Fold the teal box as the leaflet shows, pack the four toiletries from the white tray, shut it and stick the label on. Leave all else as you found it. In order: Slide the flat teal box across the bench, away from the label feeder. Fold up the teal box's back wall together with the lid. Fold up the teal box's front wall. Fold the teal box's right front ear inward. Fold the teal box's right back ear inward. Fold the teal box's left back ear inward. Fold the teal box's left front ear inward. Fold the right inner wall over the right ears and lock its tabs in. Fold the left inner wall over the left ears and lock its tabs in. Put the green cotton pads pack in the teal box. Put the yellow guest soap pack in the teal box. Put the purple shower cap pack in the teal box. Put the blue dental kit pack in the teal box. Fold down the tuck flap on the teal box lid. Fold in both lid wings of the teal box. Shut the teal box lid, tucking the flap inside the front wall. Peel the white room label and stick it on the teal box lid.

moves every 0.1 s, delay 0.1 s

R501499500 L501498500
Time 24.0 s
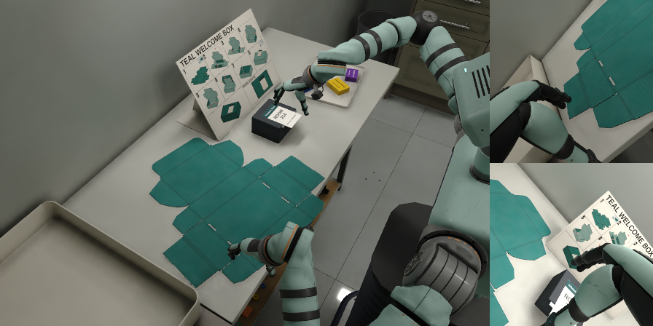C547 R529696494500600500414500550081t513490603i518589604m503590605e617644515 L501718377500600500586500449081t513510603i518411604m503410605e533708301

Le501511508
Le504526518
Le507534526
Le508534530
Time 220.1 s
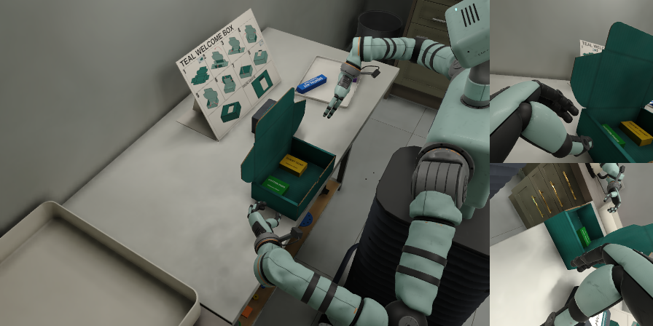C547 R569721527475596511456499410081t513490603i518587605m503589605e647700576 L512720416542546578582518445031t513483605i517439605m503439605e578712339

R523500551501496499500e538489505
R523500551500496499500e534489503
R523499552500497500500e531489501
R523499551501497500500e526489500
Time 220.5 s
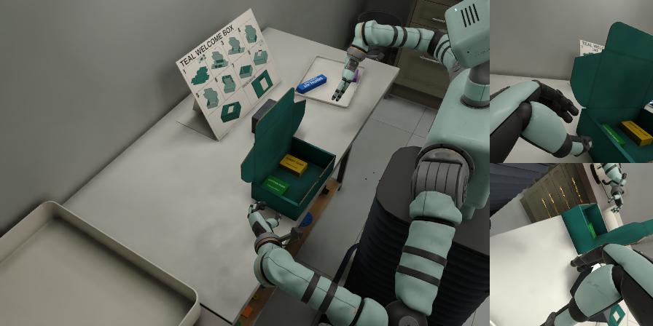C547 R579721549474596510461499408081t513490603i518587605m503589605e664695578 L512720417542546578582518445031t513483605i517439605m503439605e578712339

R523500551501497500500e521490499
R522500551501497500500e516491499
R523499551501497499500e510491500
R523500551500497499500
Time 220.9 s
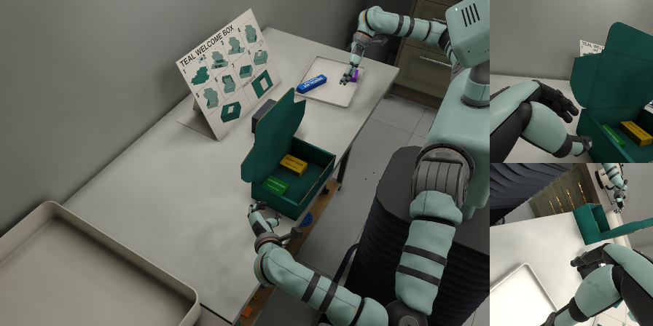C547 R588721571474596509465499406081t513490603i518587605m503589605e674691578 L512720417542546578582518445031t513483605i517439605m503439605e578712339

R523500551500497500500
R523501551501497500500
R522505548501497499500
R519521538501498499500
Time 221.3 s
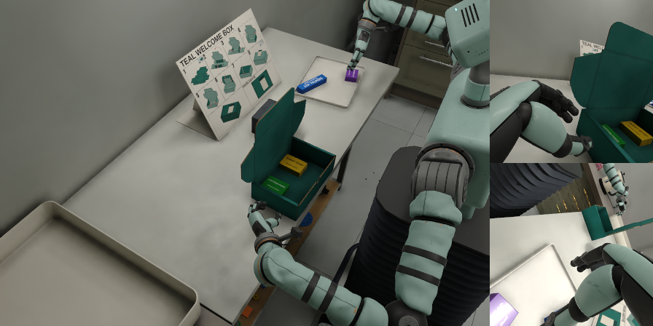C547 R597721593473596507470499405081t513490603i518587605m503589605e676688578 L512720417542546578582518445031t513483605i517439605m503439605e578712339

R514534526
R509525513
R504509504
hold
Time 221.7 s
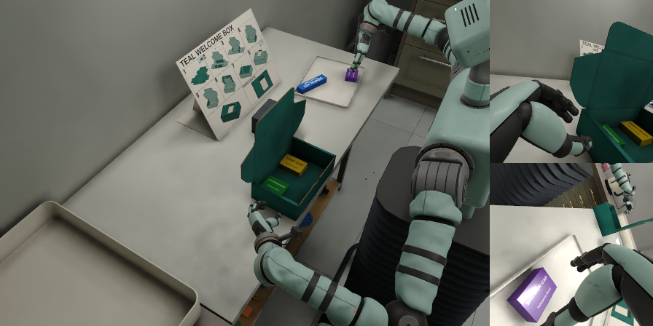C547 R602732603473596507472499404081t513490603i518587605m503589605e674692578 L512720417542547578582518445031t513483605i517439605m503439605e578712339

R501499499
R501501499t500502500i500498500m500497500
R501508499t500505501i500496500m500494500
R501515500i500497500
